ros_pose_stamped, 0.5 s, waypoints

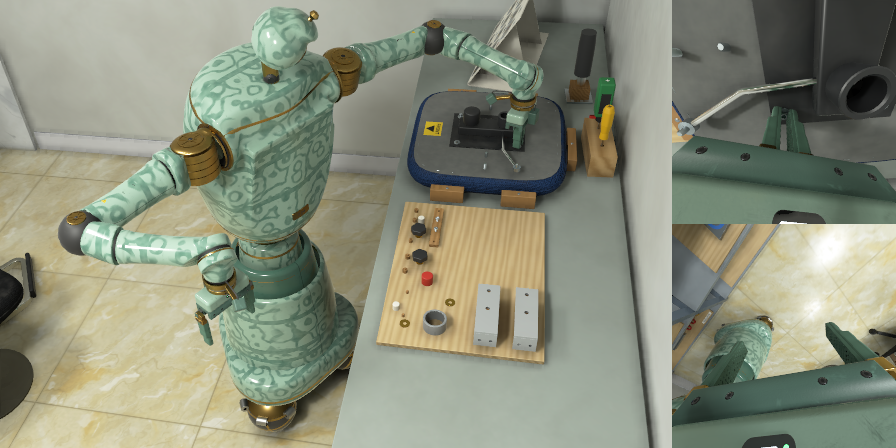R 359 -407 110, -1 0 -100, 0 -100 0, 110. L 445 581 79, 0 0 -100, -24 97 0, 9. Base. Camera 1353 -1008 1367, -55 52 -66, 72 69 -6
right_pose: {position: {x: 0.3586, y: -0.4073, z: 0.1096}, orientation: {x: -1.000, y: -0.001, z: 0.005, w: 0.000}}
right_gripper: {position: 0.1100}
left_pose: {position: {x: 0.4445, y: 0.5810, z: 0.0794}, orientation: {x: -0.119, y: 0.993, z: 0.001, w: 0.001}}
left_gripper: {position: 0.0094}
base: {forward: 0.0000, left: 0.0000, turn_left: 0.000}

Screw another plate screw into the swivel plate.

right_pose: {position: {x: 0.3585, y: -0.4075, z: 0.1096}, orientation: {x: -1.000, y: -0.001, z: 0.005, w: 0.000}}
left_pose: {position: {x: 0.4443, y: 0.5804, z: 0.0828}, orientation: {x: -0.023, y: 1.000, z: 0.001, w: 0.001}}
left_gripper: {position: 0.0000}
base: {forward: 0.0000, left: -0.0002, turn_left: 0.000}
